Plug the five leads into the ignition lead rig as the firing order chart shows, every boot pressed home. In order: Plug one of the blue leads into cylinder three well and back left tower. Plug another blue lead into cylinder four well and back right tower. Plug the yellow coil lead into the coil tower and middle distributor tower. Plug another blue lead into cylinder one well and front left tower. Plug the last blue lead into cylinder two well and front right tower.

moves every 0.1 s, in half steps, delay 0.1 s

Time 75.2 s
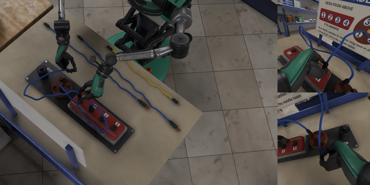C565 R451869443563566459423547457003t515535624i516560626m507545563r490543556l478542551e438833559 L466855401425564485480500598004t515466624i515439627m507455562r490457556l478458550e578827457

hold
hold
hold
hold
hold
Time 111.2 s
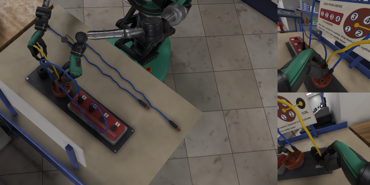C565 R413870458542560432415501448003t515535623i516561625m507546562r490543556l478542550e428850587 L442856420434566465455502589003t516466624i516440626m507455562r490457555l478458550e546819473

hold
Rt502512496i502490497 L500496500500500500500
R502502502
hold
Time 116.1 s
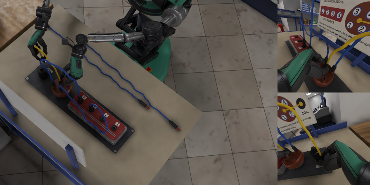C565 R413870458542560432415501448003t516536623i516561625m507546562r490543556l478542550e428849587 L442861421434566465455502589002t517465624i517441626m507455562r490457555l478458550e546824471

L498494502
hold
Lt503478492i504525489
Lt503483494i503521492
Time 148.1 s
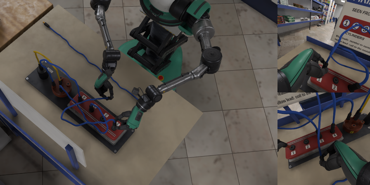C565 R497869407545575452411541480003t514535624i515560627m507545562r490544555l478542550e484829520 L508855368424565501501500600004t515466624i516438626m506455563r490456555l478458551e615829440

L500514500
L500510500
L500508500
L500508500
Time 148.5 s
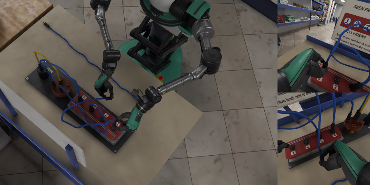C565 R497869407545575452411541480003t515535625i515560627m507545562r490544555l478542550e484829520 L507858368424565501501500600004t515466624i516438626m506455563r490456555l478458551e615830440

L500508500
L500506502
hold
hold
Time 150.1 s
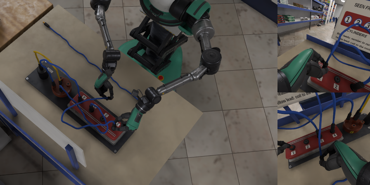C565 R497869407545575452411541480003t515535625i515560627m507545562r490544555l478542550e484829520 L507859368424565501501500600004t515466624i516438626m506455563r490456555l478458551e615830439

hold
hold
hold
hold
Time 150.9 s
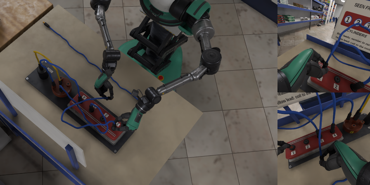C565 R497869407545575452411541480003t515535625i515560627m507545562r490544555l478542550e484829520 L507859368424565501501500600004t515466624i516438626m506455563r490456555l478458551e615830439

hold
hold
hold
hold
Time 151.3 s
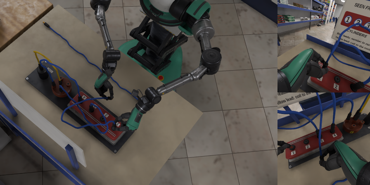C565 R497869407545575452411541480003t515535625i515560627m507545562r490544555l478542550e484829520 L507859368424565501501500600004t515466624i516438626m506455563r490456555l478458551e615830439

L502506502
L502514502
L502522502
L500526500t502482494i503520493
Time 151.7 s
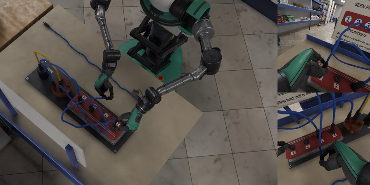C565 R497869407545575452411541480003t515535625i515560627m507545562r490544555l478542550e484829520 L508861368423564501501500600004t516466624i516439626m506455563r490456555l478458551e615831439

L498526500t502479492i503523491
R500500500 L500528500t502476490i504526489
L500532500t502473489i506528488
L500536500t502471487i506531486
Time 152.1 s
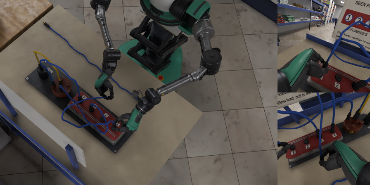C565 R497869408545575452411541480003t515535625i515560627m507545562r490544555l478542550e484829520 L508863368423564500501501600003t517465624i515439626m506455563r490456555l478458551e615832439

Lt501470486i506532484
Li506532485
hold
hold
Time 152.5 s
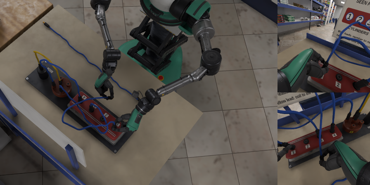C565 R497869408545575452411541480003t515535625i515560627m507545562r490544555l478542550e484829520 L508864368423563500501501600003t518465624i517439626m506455563r490456555l478458551e616833439

hold
hold
hold
hold
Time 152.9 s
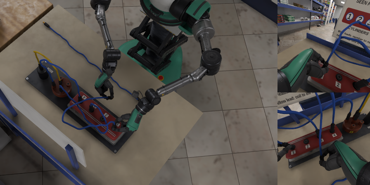C565 R497869408545575452411541480003t515535625i515560627m507545562r490544555l478542550e484829520 L508864368423563500501501600003t518465624i517439626m506455563r490456555l478458551e616833439

hold
hold
hold
hold
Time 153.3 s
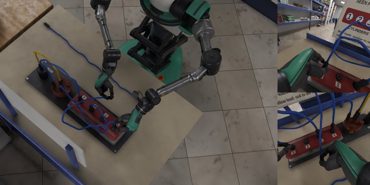C565 R497869408545575452411541480003t515535625i515560627m507545562r490544555l478542550e484829520 L508864368423563500501501600003t518465624i517439626m506455563r490456555l478458551e616833439

hold
hold
Lt499470487i505532484
hold
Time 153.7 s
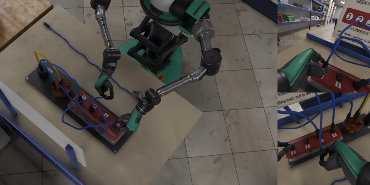C565 R497869408545575452411541480003t515535625i515560627m507545562r490544555l478542550e484829520 L508864368423563500501501600003t518465624i517439626m506455563r490456555l478458551e616833439

hold
hold
hold
hold
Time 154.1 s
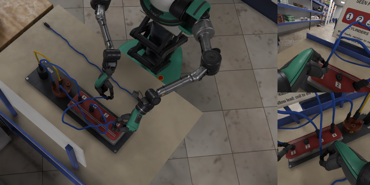C565 R497869408545575452411541480003t515535625i515560627m507545562r490544555l478542550e484829520 L508864368423563500501501600003t517465624i516439626m506455563r490456555l478458551e616832439

hold
hold
hold
hold
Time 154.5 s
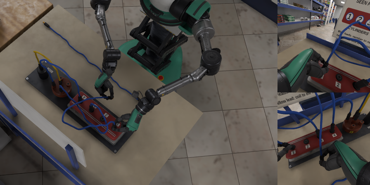C565 R497869408545575452411541480003t515535625i515560627m507545562r490544555l478542550e484829520 L508864368423563500501501600003t517465624i516439626m506455563r490456555l478458551e616832439

hold
hold
hold
hold
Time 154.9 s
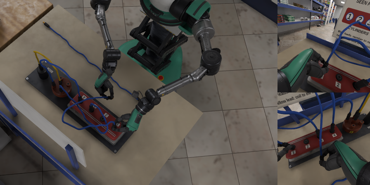C565 R497869408545575452411541480003t515535625i515560627m507545562r490544555l478542550e484829520 L508864368423563500501501600003t517465624i516439626m506455563r490456555l478458551e616832439

Lt498470486
hold
hold
L500518500
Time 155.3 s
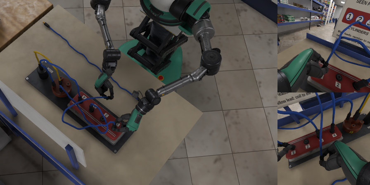C565 R497869408545575452411541480003t515535625i515560627m507545562r490544555l478542550e484829520 L508864368423563500501501600003t517465624i516439626m506455563r490456555l478458551e616832439

L500512500e498492502
L500506500
L500500500
L500498500
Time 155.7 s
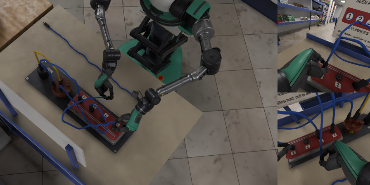C565 R497869407545575452411541480003t515535625i515560627m507545562r490544555l478542550e484829520 L507864368423564500501500600003t516465624i516439626m506455563r490456555l478458551e615831439

L500496500
L502496500
L502496500
hold
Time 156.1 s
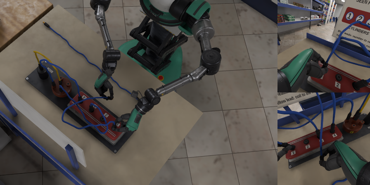C565 R497869407545575452411541480003t515535625i515560627m507545562r490544555l478542550e484829520 L507863368424565501501500600003t515465624i516439626m506455563r490456555l478458551e615831439

hold
hold
hold
hold
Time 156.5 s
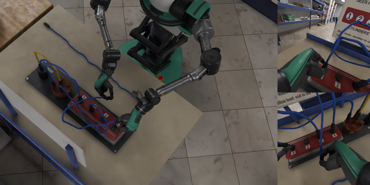C565 R497869407545575452411541480003t515535625i515560627m507545562r490544555l478542550e484829520 L507863368424565501501500600003t514465624i516439626m506455563r490456555l478458551e615831439

hold
hold
hold
hold
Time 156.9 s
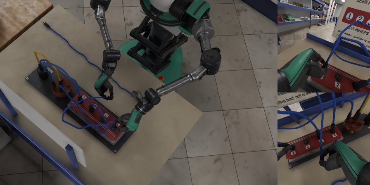C565 R497869407545575452411541480003t515535625i515560627m507545562r490544555l478542550e484829520 L507863368424565501501500600003t514465624i516439626m506455563r490456555l478458551e615831439

hold
hold
hold
hold
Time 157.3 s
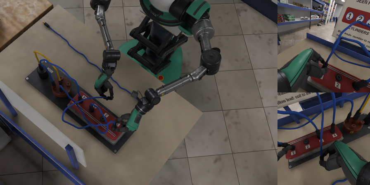C565 R497869407545575452411541480003t515535625i515560627m507545562r490544555l478542550e484829520 L507863368424565501501500600003t514465624i516439626m506455563r490456555l478458551e615831439

hold
hold
hold
hold
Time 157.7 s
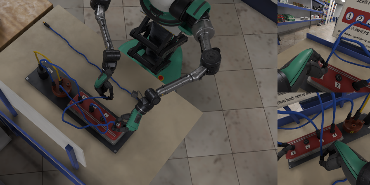C565 R497869407545575452411541480003t515535625i515560627m507545562r490544555l478542550e484829520 L507863368424565501501500600003t514465624i516439626m506455563r490456555l478458551e615831439

hold
hold
hold
hold
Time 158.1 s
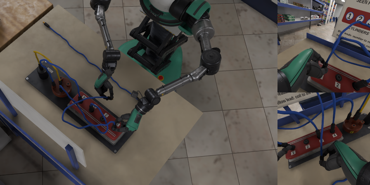C565 R497869407545575452411541480003t515535625i515560627m507545562r490544555l478542550e484829520 L507863368424565501501500600003t514465624i516439626m506455563r490456555l478458551e615831439

hold
hold
hold
hold
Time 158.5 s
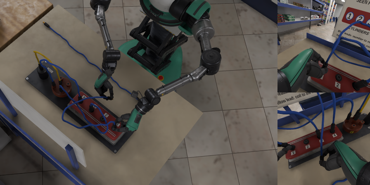C565 R497869407545575452411541480003t515535625i515560627m507545562r490544555l478542550e484829520 L507863368424565501501500600003t514465624i516439626m506455563r490456555l478458551e615831439

Lt502470486
hold
hold
hold
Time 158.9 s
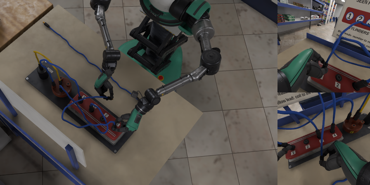C565 R497869407545575452411541480003t515535625i515560627m507545562r490544555l478542550e484829520 L507863368424565501501500600003t514465624i516439626m506455563r490456555l478458551e615831439

Lt501476491i504525490
Lt500492498i501509498
Lt500501500i499500500
Lt499501500i497499500
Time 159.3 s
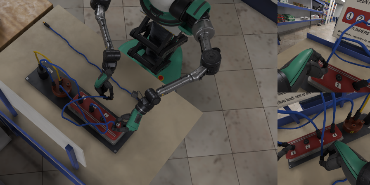C565 R497869407545575452411541480003t515535625i515560627m507545562r490544555l478542550e484829520 L508863368424565501501500600005t515467625i516438626m506455563r490456555l478458551e615831439

Lt500501499i499499499
Lt500502499i499498499
Lt500505500i500495499m500500502r500501501l500501501
Lt501507500i500494499r500503503
Lt501505500i500497500m500501507r500501505l501502505
